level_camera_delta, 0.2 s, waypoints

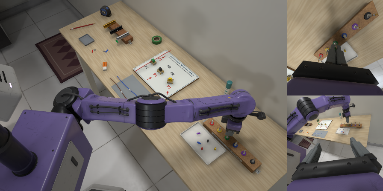R -28 660 116, 32 45 84, 89 17 -43, 94. L 279 927 490, 0 100 0, -31 0 -95, 7. Camera 1014, -7 80 60, 100 8 0

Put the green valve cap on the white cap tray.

R500500500 L489476492500501500493
